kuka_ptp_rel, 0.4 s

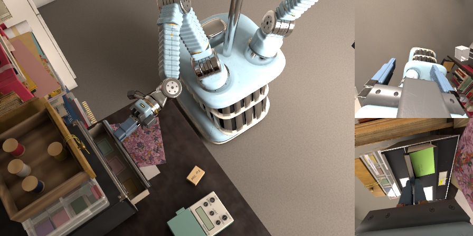R joints 21 -24 -20 122 -137 46 30, 257 -691 142, 25 -97 0, 0 0 -100, 10. L joints -23 12 2 63 -20 113 18, 425 202 164, 0 0 -100, 0 -100 0, 94. Torso joints 239. Camera 671 -723 1026, -37 22 -90, 54 84 -2

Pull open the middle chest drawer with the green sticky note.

R: PTP_REL {A1 0.49, A2 -7.02, A3 10.29, A4 9.33, A5 8.25, A6 8.07, A7 -5.21}
R: GRIP(0.0)
